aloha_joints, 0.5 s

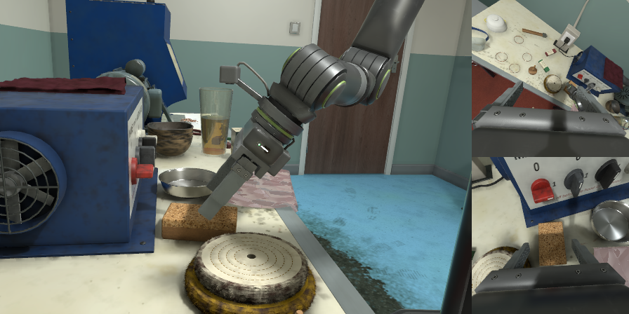R joints 21 16 74 -17 -79 -114, 579 -432 59, 26 -53 -81, -89 -45 0, 86. L joints 57 -20 81 11 -95 -172, 641 -127 392, 43 -53 -73, -48 -82 31, 110. Torso joints 788. Camera 1009 -169 251, -85 -46 -26, -48 87 5
[0.999, -0.358, 1.407, 0.186, -1.664, -3.002, 1.00, 0.366, 0.271, 1.294, -0.300, -1.385, -1.993, 0.78, 0.788]

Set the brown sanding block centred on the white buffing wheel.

[0.999, -0.358, 1.407, 0.186, -1.665, -3.002, 1.00, 0.387, 0.285, 1.142, -0.296, -1.263, -1.953, 0.78, 0.788]
